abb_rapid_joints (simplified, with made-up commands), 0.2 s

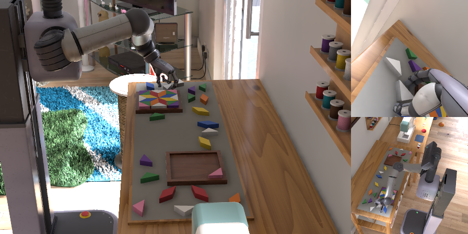R joints 107 -16 61 88 -103 -79 129, 426 176 28, 0 0 -100, 93 -36 0, 41, tips 13 12 105, 20 66 105, 5 66 105, -8 34 55. Torso joints 716. Base. Camera 377 -1762 839, 4 90 -44, 100 -5 -1
MoveAbsJ [106.6,-16.4,61.0,88.0,-103.4,-78.7,128.5], v10, fine, tool0;
g_MoveTo 41.4;
Set_thumb [12.9,12.2,104.8];
Set_index [20.2,66.2,105.4];
Set_middle [5.1,66.1,105.4];
Set_ring [-8.4,33.8,55.3];
Set_torso [715.5];
Set_base [0.0,0.0,0.0];

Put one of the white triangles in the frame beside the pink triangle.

MoveAbsJ [106.4,-16.4,61.1,88.0,-103.6,-78.9,128.6], v10, fine, tool0;
g_MoveTo 40.0;
Set_thumb [12.9,14.7,104.8];
Set_index [20.2,64.3,105.4];
Set_middle [5.1,64.1,105.4];
Set_ring [-8.4,33.8,54.5];
Set_base [-0.2,-0.1,0.0];
